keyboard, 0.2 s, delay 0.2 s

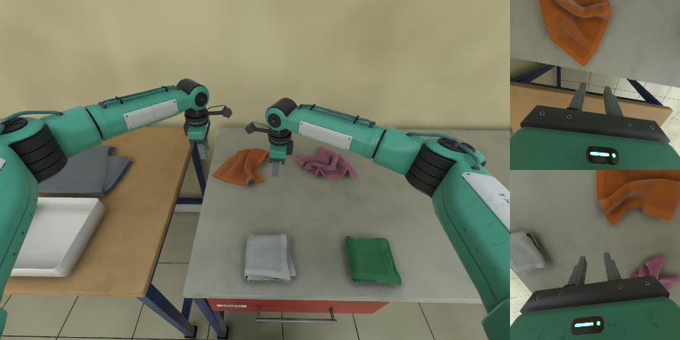R 69 548 535, -2 100 -2, 11 2 99, 34. L -172 515 586, 1 100 0, -1 0 -100, 34. Base. Head 0 46. Camera 1485, 0 72 69, 100 0 0

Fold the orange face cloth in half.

R> a1 w2 L> a1
